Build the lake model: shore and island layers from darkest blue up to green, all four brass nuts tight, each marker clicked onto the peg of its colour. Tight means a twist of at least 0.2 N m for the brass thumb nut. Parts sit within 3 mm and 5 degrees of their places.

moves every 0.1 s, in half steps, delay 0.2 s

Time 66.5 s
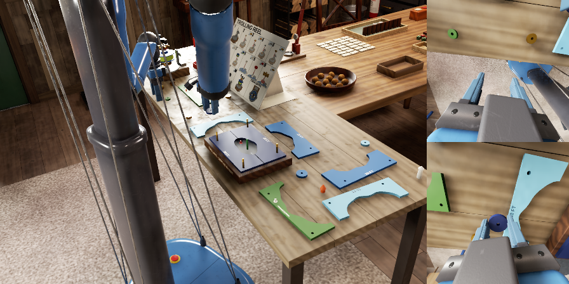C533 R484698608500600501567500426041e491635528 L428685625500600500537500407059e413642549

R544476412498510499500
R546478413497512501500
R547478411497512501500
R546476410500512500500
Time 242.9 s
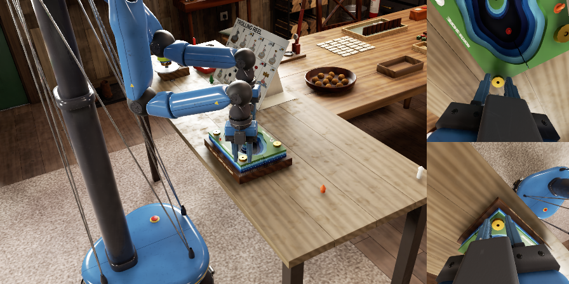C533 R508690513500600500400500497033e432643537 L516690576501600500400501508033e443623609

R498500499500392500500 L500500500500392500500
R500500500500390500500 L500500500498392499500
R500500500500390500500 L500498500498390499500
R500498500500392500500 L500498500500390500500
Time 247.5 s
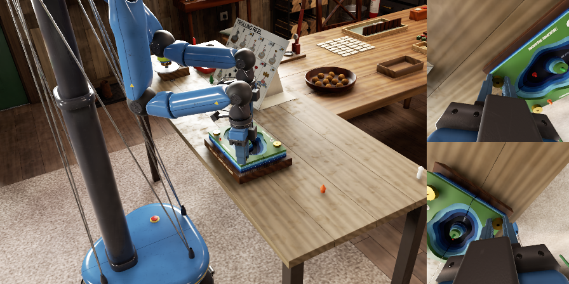C533 R508690513500600500439500421023e432643537 L515690576500600500431500428024e443623609

R499500497499610502500 L503500499501610498500
R499500497499610502500 L502500501501612498500
R499500497500608500500 L502500501501610498500
R499500497500608500500 L502500501501608498500
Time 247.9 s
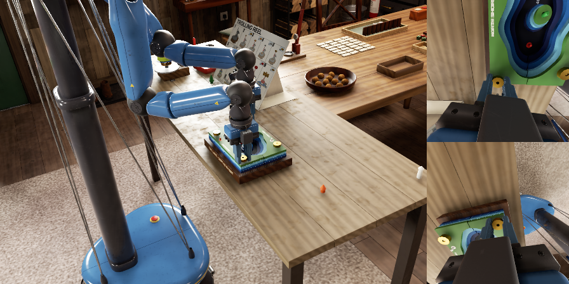C533 R508691513500600500402500482023e432643537 L515690576500600500400500493024e443623609

R499500497500610500500 L502500501501610498500
R499500497499610502500 L502500501501610498500
R498500499499610502500 L502500501501608498500
R498500499500610500500 L502500501501608498500
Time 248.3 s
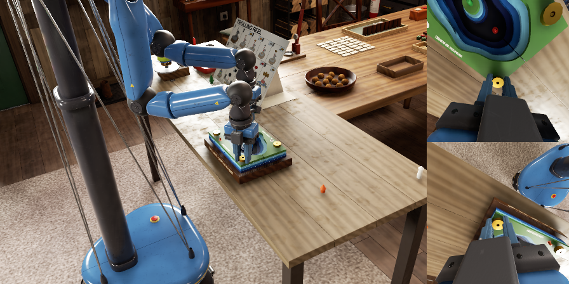C533 R508691513500600500421500561023e432643537 L516691576500600500428500570024e443623609

R498500499500608500500 L500500500500610500500
R498500499500600500514 L500500500500602500515
R498500499500564500510 L502500501501562498508
L502500501501522498500
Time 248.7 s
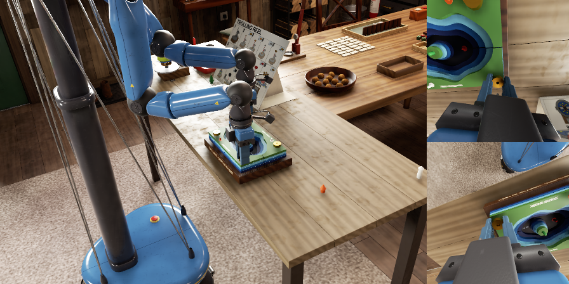C533 R508691513500600500491500600023e432643537 L516691576500600500503500600024e443623609

hold
hold
hold
R500500500500492500500 L497500501500492500500
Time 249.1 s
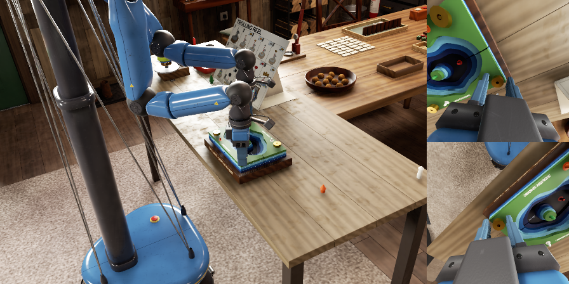C533 R507691513500600500510500599033e432643537 L516691576501600500521499598035e443623609

R500500500500454500500 L497500501500454500500
R500498500500412500500 L500498500500412500500
R500498500500394500500 L500498500500394500500
R500500500500392500500 L500500500498390499500
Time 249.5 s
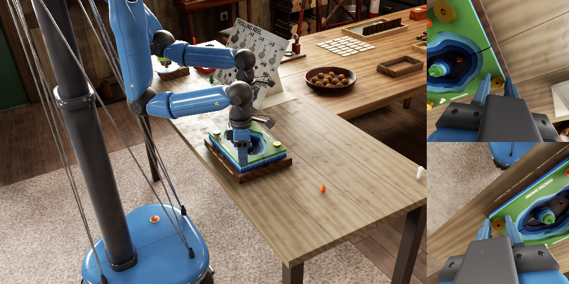C533 R508691513500600500485500599033e432643537 L516691576501600501497500600032e443623609

R500500500500392500500 L500500500498390499500
R500500500500390500500 L500500500500392500500
R498498499500390500500 L500500500500392500500
R498500499500392500500 L498500499500390500500
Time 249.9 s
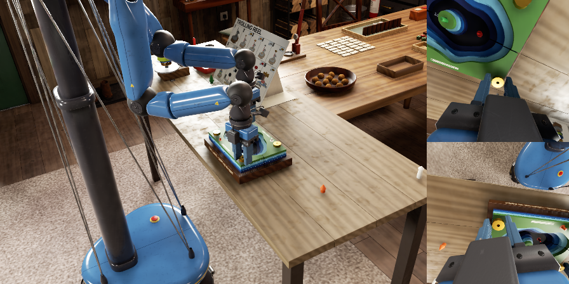C533 R508691513500600500417500556033e432643537 L516691576501600500424500564032e443623609

R500500500500392500500 L500498500498390499500
R500500500500392500500 L500498500498392499500
R500498500500390500500 L499500502499392502500
R499500502500390500500 L500500500499392502500
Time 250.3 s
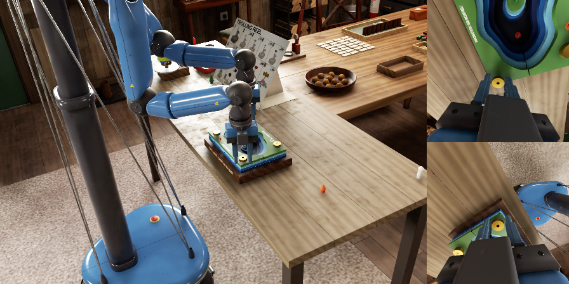C533 R508691513500600500403500476033e432643537 L516690576501600500401501486032e443623609

R500500500500392500500 L500500500500390500500
R500500500500392500500 L498500499500390500500
R500498500500390500500 L498500499500392500500
R500498500500390500500 L500498500498392499500
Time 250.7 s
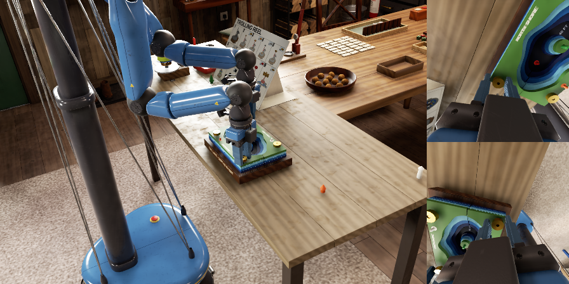C533 R508691513500600500462500407033e432643537 L516691576500600500453500412032e443623609

R500500500500392500500 L500498500498390499500
R499500502500392500500 L500500500500390500500
R500500500500392500500 L500500500500392500500
R500500500500390500500 L500500500500392500500
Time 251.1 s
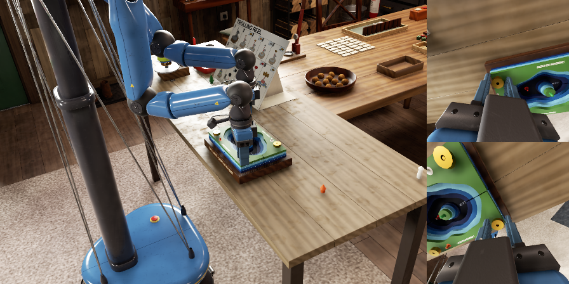C533 R508691513500600500544500410033e432643537 L516691576500600500534500406032e443623609

R498500499500390500500 L500500500500390500500
R498498499500392500500 L500498500498390499500
R500498500500392500500 L499498502498392499500
R500500500500390500500 L499500502500392500500
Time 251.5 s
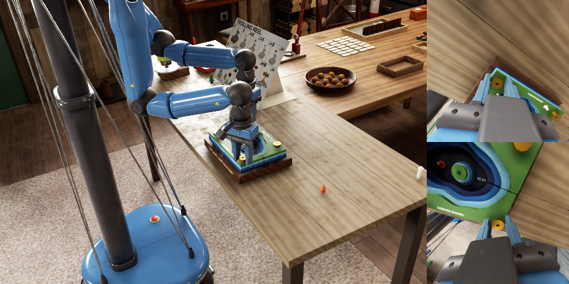C533 R508691513500600500596500472033e432643537 L516691576500600500593500462032e443623609

R499500502500390500500 L500500500500392500500
R500500500500392500500 L500500500498390499500
R500500500501392498500 L500500500498390499500
R500498500501398498500 L500500500500400500500
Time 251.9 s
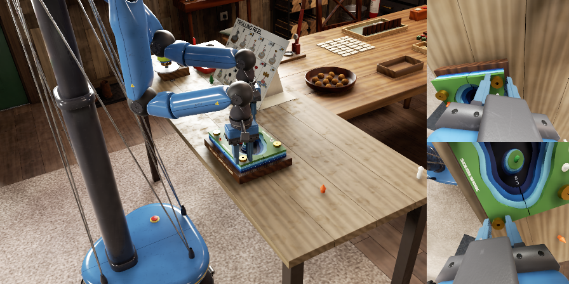C533 R508691513499600500585501553033e433643537 L516691576501600500590499543032e443623609

R500498500500436500500 L500498500500438500500
R500500500 L498498499500478500500
hold
R499500502500500500467 L500500500500500500467
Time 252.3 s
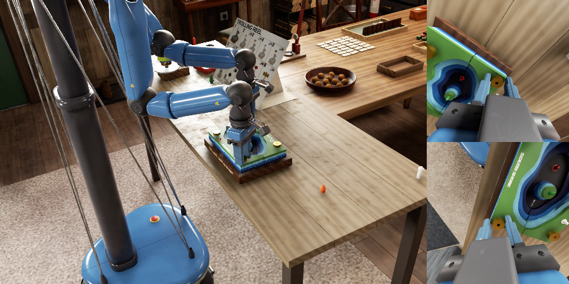C533 R508691513500600500550500587033e433643537 L516691576501600500559500580032e443623609

hold
hold
hold
hold
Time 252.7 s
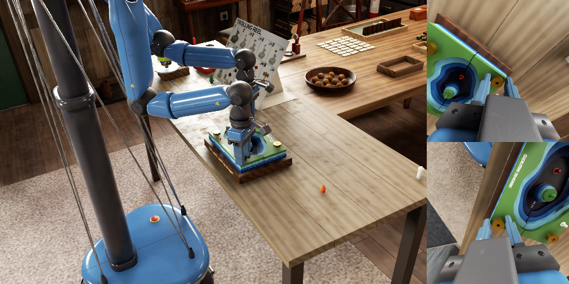C533 R508691513500600500550500587026e433643537 L515691575500600500559500581024e443623609

hold
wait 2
R498498499500548500500 L502500501500548500500
R498500499500594500500 L502500501500594500500
R498500499500608500500 L502500501500608500500
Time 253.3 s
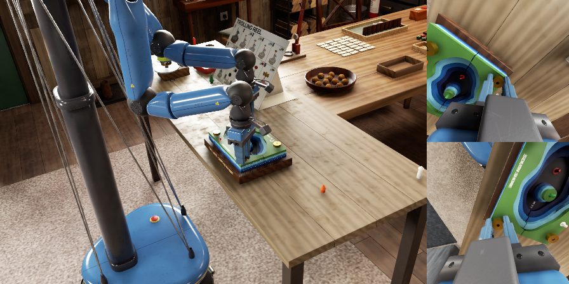C533 R508691513500600500554500584025e433643537 L515691576500600500563500578023e443623609

R498500499500610500500 L502500501501610498500
R498500499500610500500 L502500501501610498500
R498500499500610500500 L502500501501610498500
R498500499499610502500 L502500501501612498500
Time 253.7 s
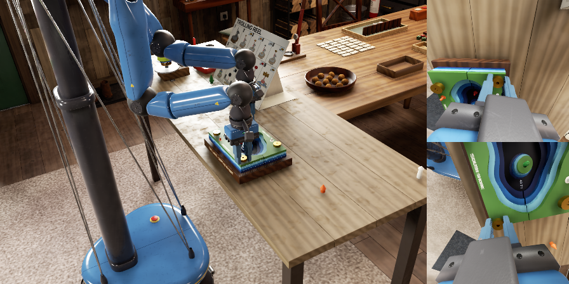C533 R508691513500600501598500518025e432643537 L515691575500600500600500507023e443623609

R498500499499610502500 L502500501501612498500
R498500499499610502500 L503500502501610498500
R498500499500610500500 L503500502501610498500
R498500499500612500500 L503500502501610498500
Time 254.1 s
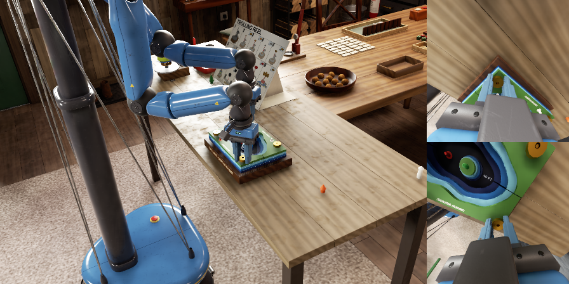C533 R508691513500600500573500431025e432643537 L515691576500600500564500424023e443623609

R498500499499612502500 L502500501501610498500
R498500499501610503500 L502500501501610498500
R498500499500610500500 L502500501501610498500
R498500499500610500500 L502500501501612498500
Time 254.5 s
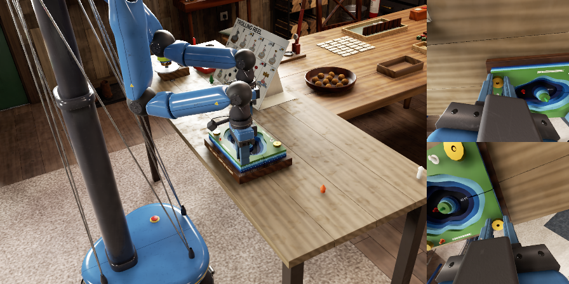C533 R508691513500600500497500400025e432643537 L515691576500600500487500401023e443623609

R498500499500610500500 L502500501501612498500
R498500499500610500500 L502500501501610498500
R498500499502610501500 L502500501501610498500
R498500499502610501500 L502500501501610498500
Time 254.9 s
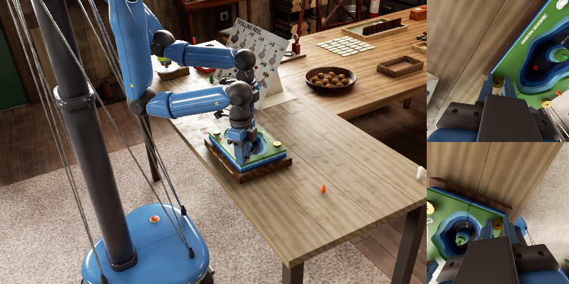C533 R508691513500600500431500427025e432643537 L515691576500600500423500436023e443623609

R498500499500610500500 L502500501501610498500
R498500499499610502500 L502500501501610498500
R498500499499610502500 L502500501501610498500
R498500499499612502500 L502500501501610498500
